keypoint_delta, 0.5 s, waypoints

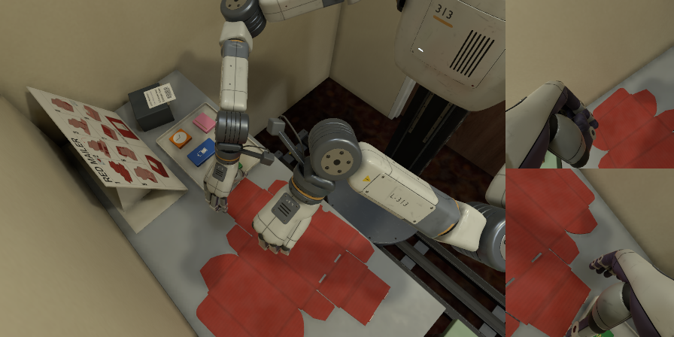R -115 818 368, 11 98 17, -54 21 -82, 96, tips 15 -10 124, 21 102 125, 4 104 125, -12 104 122, -28 103 103. L -7 609 187, -2 100 -2, 75 3 67, 0, tips 21 -44 81, 17 -48 124, 6 -43 75, -10 -40 67, -23 -39 60. Base. Camera 1725, -7 88 47, 100 8 0

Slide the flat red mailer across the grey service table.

R489525494484507476517494526t500516501i500486500m500488500r500486500l500489506 L583590461465500477464493480t500500500i500500500m500500500r500500500l500500500 B500500500
